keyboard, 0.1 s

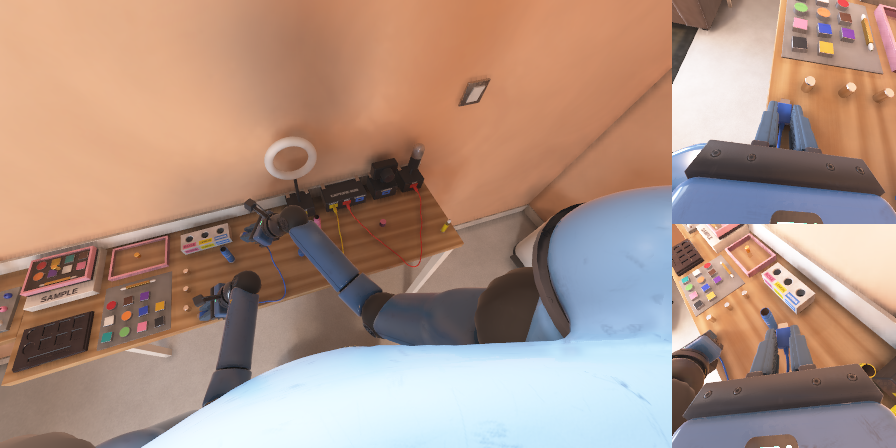R -278 703 405, -75 64 17, 22 0 98, 20. L -412 837 197, -74 64 -20, -26 0 97, 20. Base. Camera 1656, 0 85 53, 100 0 0

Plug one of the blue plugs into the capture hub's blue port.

R> d8 r2 s2 e1 x20 L> r9 x20
